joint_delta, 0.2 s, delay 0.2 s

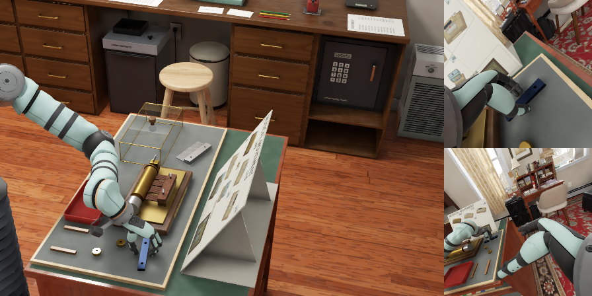R joints 15 54 2 136 -120 62 -125, 412 -135 1013, -5 91 -41, 99 1 -11, 81, tips 13 -10 103, 18 89 104, 3 90 105. L joints 51 36 -35 92 56 -117 112, 593 237 827, 0 0 -100, -84 -55 0, 28, tips 13 -19 105, 17 -59 105, 4 -60 106. Torso joints 208. Base. Camera 1328 -485 1894, -46 67 -58, 81 59 4

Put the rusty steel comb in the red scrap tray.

L501502506506507493502504t500503500i500497500m500497499 B500500500
